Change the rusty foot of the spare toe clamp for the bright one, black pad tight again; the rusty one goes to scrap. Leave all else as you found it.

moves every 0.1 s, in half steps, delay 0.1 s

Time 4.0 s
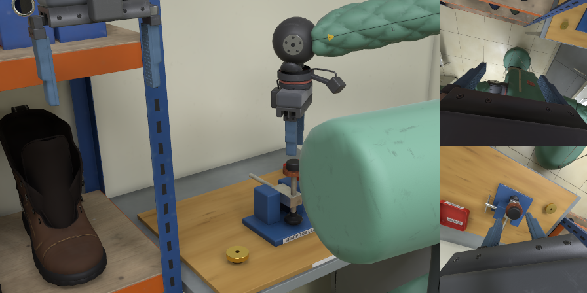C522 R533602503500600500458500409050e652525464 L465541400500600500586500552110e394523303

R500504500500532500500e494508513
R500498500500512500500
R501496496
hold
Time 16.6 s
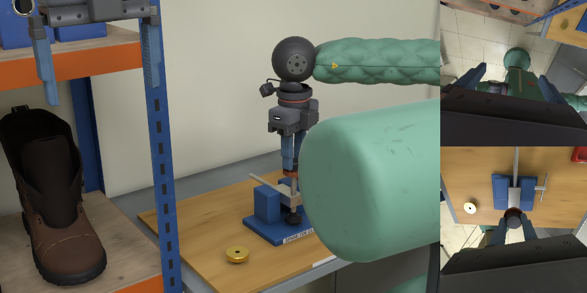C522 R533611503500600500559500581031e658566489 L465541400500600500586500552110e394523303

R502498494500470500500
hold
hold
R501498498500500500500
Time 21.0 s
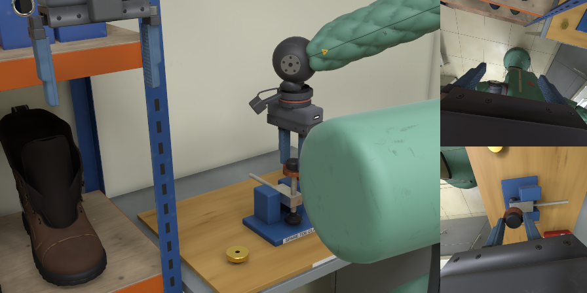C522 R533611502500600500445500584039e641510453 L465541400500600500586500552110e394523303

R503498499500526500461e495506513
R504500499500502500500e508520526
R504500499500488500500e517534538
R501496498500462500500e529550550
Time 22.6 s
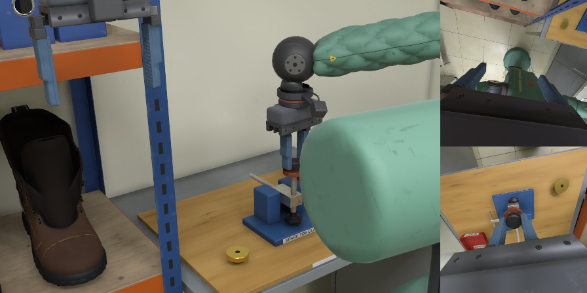C522 R533611502500600500426500433031e656540475 L465541400500600500586500552110e394523303

R499496497500396500500
R499496497500390500500
R497496497500392500500e495534526
R497496497500390500500
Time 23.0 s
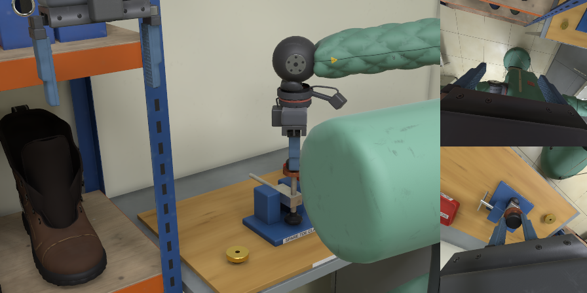C522 R533611503500600500494500400031e657546479 L465541400500600500586500552110e394523303

R498496495500388500500
R498496495500390500500e495532521
R498496495498390499500
R498496495498388499500e497532522
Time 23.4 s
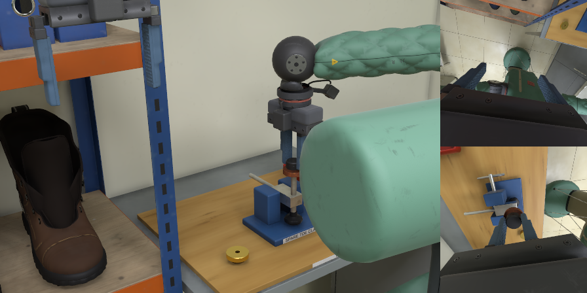C522 R533611503500600501569500427031e658553483 L465541400500600500586500552110e394523303

R498496495500390500500
R500496494498392499500e493528519
R500496494498390499500
R500496494500388500500e492526518
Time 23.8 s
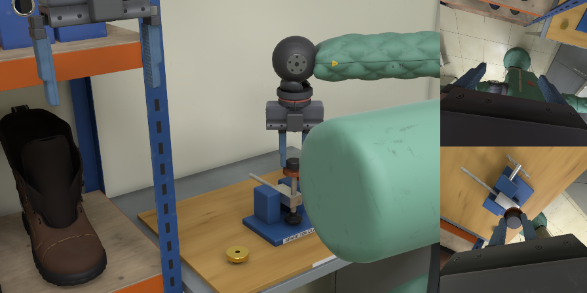C522 R533611503500600500600500500031e658559486 L465541400500600500586500552110e394523303

R500496494500390500500
R500496494500390500500e490522516
R500496494501390498500
R502496494501402498500e488522515
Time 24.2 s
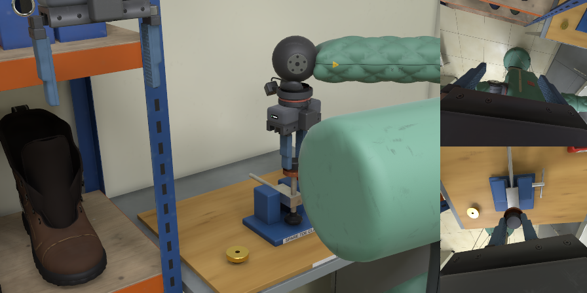C522 R533611503499600500568500573031e659564488 L465541400500600500586500552110e394523303

R502496494501438498500
hold
hold
R501496496500500500500
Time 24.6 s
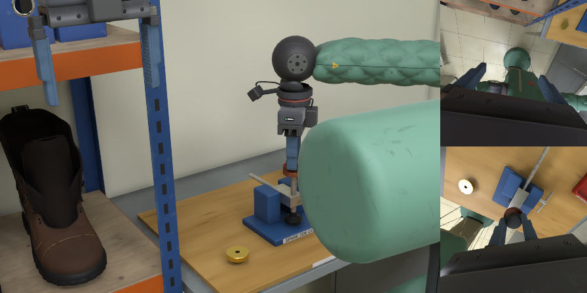C522 R533611503500600500528500596031e658567490 L465541400500600500586500552110e394523303

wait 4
R501498498500500500500
hold
hold
hold
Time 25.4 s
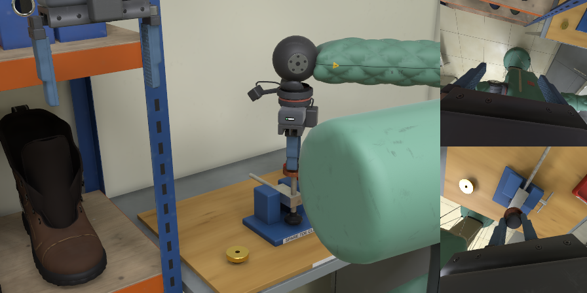C522 R533611503499600500527500596031e658567490 L465541400500600500586500552110e394523303

R501498498500500500500
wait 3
R501496496501504498510
R501496496501514498508
R501496496501550498500
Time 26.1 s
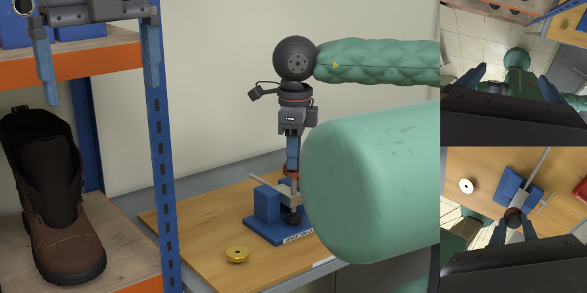C522 R533611503499600499527501596036e658567490 L465541400500600500586500552110e394523303

R501498496501588498500e492484497
R499498496500606500500
R499496496500612500500e493482495
R499496497500612500500
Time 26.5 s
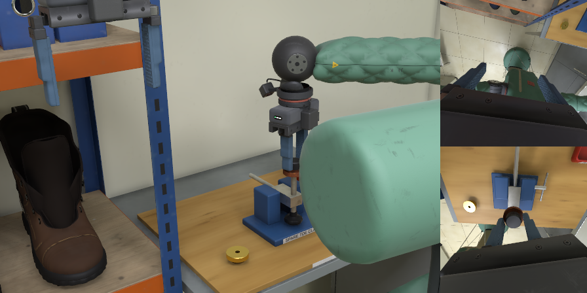C522 R533611502500600500573500569039e658564488 L465541400500600500586500552110e394523303

R499498497500608500500
R499498497500608500500e492476493
R499496496500608500500
R501496498500610500500e490478492
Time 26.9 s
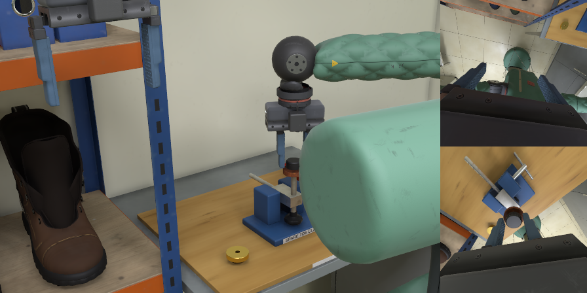C522 R533611502500600500600500494039e658558486 L465541400500600500586500552110e394523303

R501496498500612500500
R501498498500610500500e491474490
R499496497501608498500
R499498496501608498500e486470491
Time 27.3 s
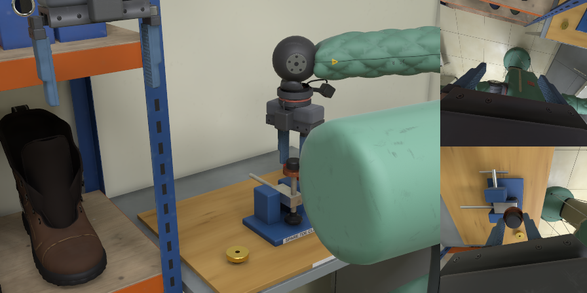C522 R533611503500600500564500423039e658553482 L465541400500600500586500552110e394523303

R499496496500610500500
R501498498502610501500e490470486
R501496498502610501500
R499496497500608500500e484466484
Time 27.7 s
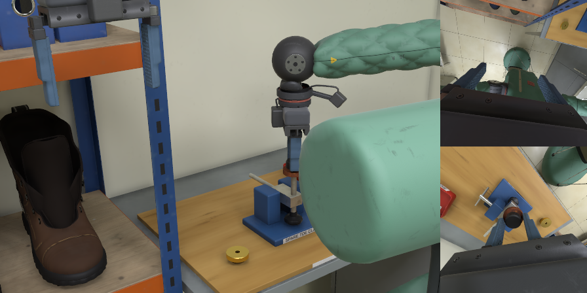C522 R533611502500600500488500401039e657546479 L465541400500600500586500552110e394523303

R499496497500608500500
R499498497500612500500e479460482
R501496496500608500500
R501496498500608500500e476454477
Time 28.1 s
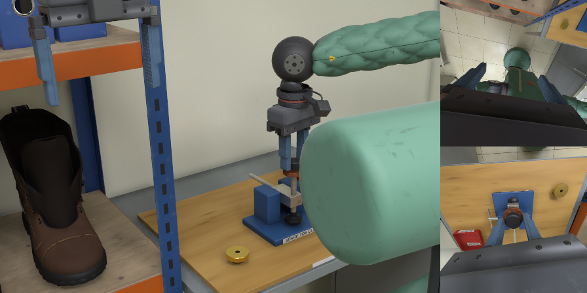C522 R533611502500600500420500440039e655538474 L465541400500600500586500552110e394523303

R501496498500610500500
R501496498501608498500e469450472
R499496496501608498500
R499498497500608500500
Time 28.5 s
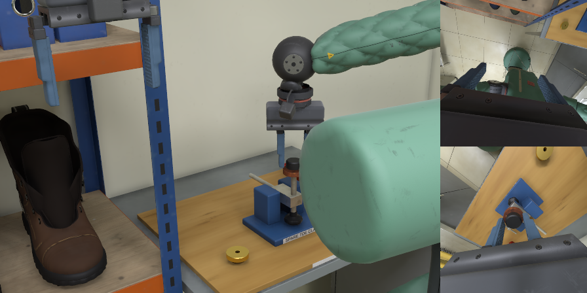C522 R533611502500600500401500517039e651527467 L465541400500600500586500552110e394523303

R501498498500610500500e458444462
R501496498500612500500
R501496496500604500500e450446461
R501496496500568500500e468472482
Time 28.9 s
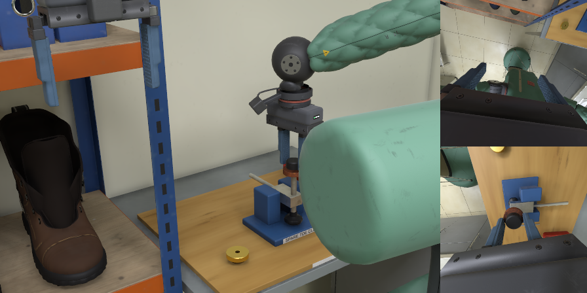C522 R533611502500600500443500582039e644515457 L465541400500600500586500552110e394523303

R501498498500526500461e490504509
Re502520524
R502498501500492500500e513532534
R503498499500462500500e525550549
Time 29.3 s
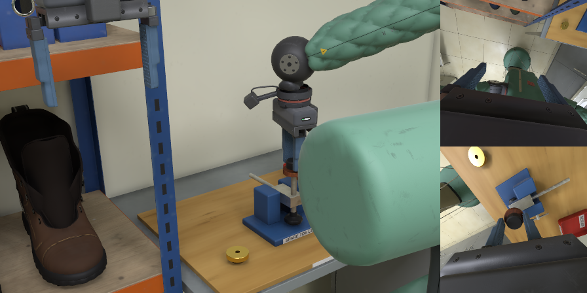C522 R533611502500600500471500596038e643512455 L465541400500600500586500552110e394523303

R503498497500432500500
R503498497500414500500e523556550
R503498499500400500500
R503498499500392500500
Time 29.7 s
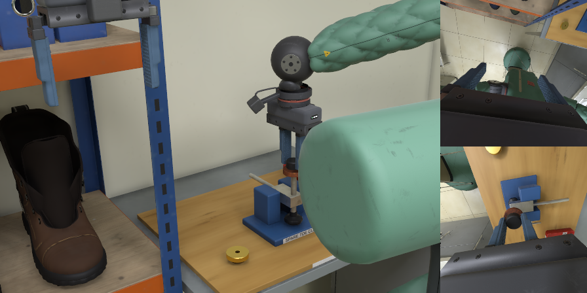C522 R533611502500600500434500575031e649523463 L465541400500600500586500552110e394523303

R501498498500388500500e513558547
R500498500500390500500
R500498500499390502500
R500498500500390500500e506548536
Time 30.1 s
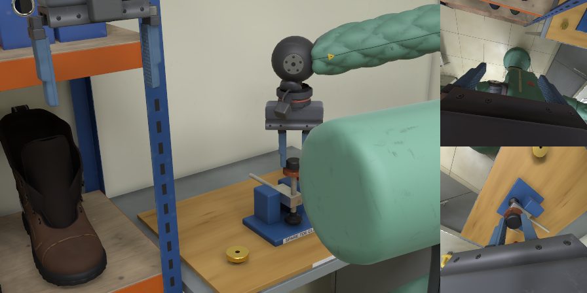C522 R533611502500600500400500505031e654534471 L465541400500600500586500552110e394523303

R500498500502390501500
R498498499501390503500
R498498499499396502500
R498498499499396502500
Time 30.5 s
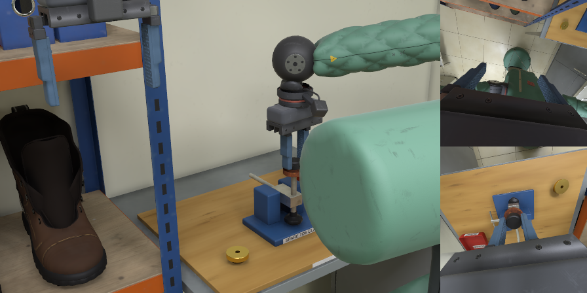C522 R534611502500600500427500432031e656542477 L465541400500600500586500552110e394523303

R496498499499392502500
R497498497499390502500
R497498497499390502500e498536525
R497498497499390502500
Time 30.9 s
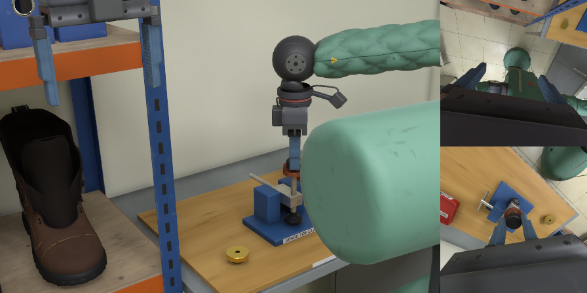C522 R534611503500600500496500400031e657548480 L465541400500600500586500552110e394523303

R498498495499388502500e497534522
R496498494500390500500
R496498494500388500500e492532523
R496498492500388500500
